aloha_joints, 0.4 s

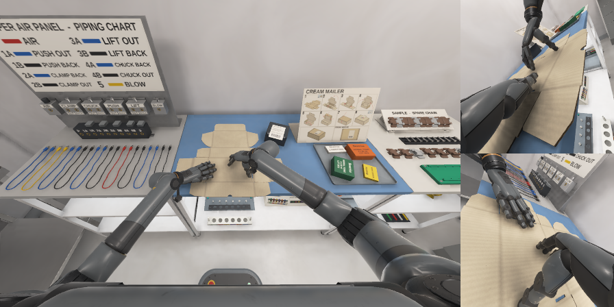R joints 29 31 -45 91 48 -52 -5, 585 -48 877, -1 4 -100, 64 77 3, 96, tips 17 -13 122, 29 106 123, 6 107 124, -18 107 121. L joints 2 29 -23 99 55 -41 -35, 537 149 829, 18 -20 -96, -65 70 -27, 27, tips 59 -103 74, 33 -140 100, 6 -153 101, -22 -144 97. Torso joints 763. Base. Head 0 49. Camera 129 0 1515, 66 0 -75, 0 -100 0
[0.036, 0.511, -0.400, 1.727, 0.957, -0.723, -0.609, 0.28, 0.059, -0.103, 0.074, 0.033, -0.140, 0.100, 0.006, -0.153, 0.101, -0.022, -0.144, 0.097, 0.513, 0.538, -0.783, 1.589, 0.831, -0.905, -0.093, 1.00, 0.017, -0.013, 0.122, 0.029, 0.106, 0.123, 0.006, 0.107, 0.124, -0.018, 0.107, 0.121, 0.763, 0.000, 0.000, 0.000, -0.001, 0.849]

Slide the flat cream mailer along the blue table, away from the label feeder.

[0.041, 0.507, -0.406, 1.705, 0.967, -0.710, -0.624, 0.27, 0.058, -0.103, 0.074, 0.033, -0.141, 0.098, 0.006, -0.153, 0.101, -0.022, -0.144, 0.097, 0.513, 0.537, -0.785, 1.583, 0.833, -0.903, -0.096, 1.00, 0.017, -0.013, 0.122, 0.029, 0.106, 0.124, 0.006, 0.107, 0.125, -0.018, 0.107, 0.121, 0.763, 0.000, 0.000, 0.000, -0.003, 0.849]
